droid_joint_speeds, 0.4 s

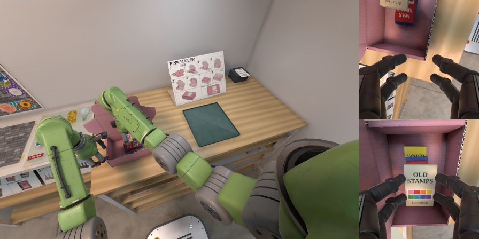R joints -30 31 47 27 130 134 -22, 567 80 932, -1 -1 -100, -100 -4 1, 46, tips 18 -28 146, 18 33 146, -18 32 146, -18 -30 146. L joints 6 -24 81 66 69 -150 69, 491 211 962, 18 -11 -98, -97 -18 -15, 40, tips 18 28 146, 18 -28 147, -18 -28 146, -18 28 147. Torso joints 701. Base. Head -19 50. Camera 107 -23 1544, 61 -21 -77, -32 -95 0

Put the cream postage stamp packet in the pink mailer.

[-0.03, 0.16, -0.53, 0.08, 0.31, -0.49, 0.34, 0.75, 0.000, 0.000, 0.000, 0.000, 0.000, 0.000, 0.000, 0.000, 0.000, 0.000, 0.000, 0.000, 0.00, 0.00, 0.00, 0.00, 0.00, 0.00, 0.00, 0.68, 0.000, 0.000, 0.000, 0.000, 0.000, 0.000, 0.000, 0.000, 0.000, 0.000, 0.000, 0.000, 0.000, 0.000, 0.000, 0.000, 0.00, 0.00]
